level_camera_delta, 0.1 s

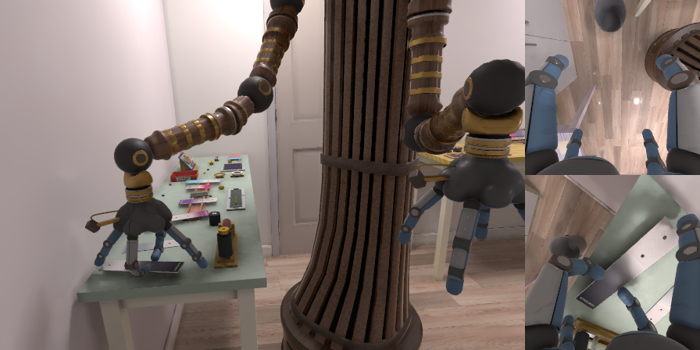R -299 423 696, 0 100 0, 11 0 99, 39, tips 0 -31 164, 136 -1 166, 0 27 163, -137 0 165. L 353 299 493, 0 100 0, -74 0 67, 195, tips 0 110 179, 110 0 179, 0 -110 179, -110 0 179. Base. Camera 445, -1 27 96, 100 4 0

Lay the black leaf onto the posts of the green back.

R501465504500499500485t500502499i501501500m500496498r500500500 L500500500500500500500 B500500500
